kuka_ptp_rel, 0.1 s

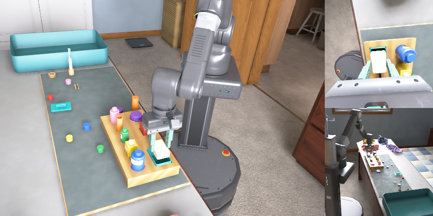R joints 13 54 85 0 41 -42, 554 -180 804, 0 0 -100, 48 -87 0, 43. Torso joints 456. Base. Camera 1246 -162 1400, -83 -3 -55, -8 99 8

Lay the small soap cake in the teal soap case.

PTP_REL {A1 0.05, A2 0.55, A3 0.05, A4 0.00, A5 -0.59, A6 -0.05}
GRIP(37.8)
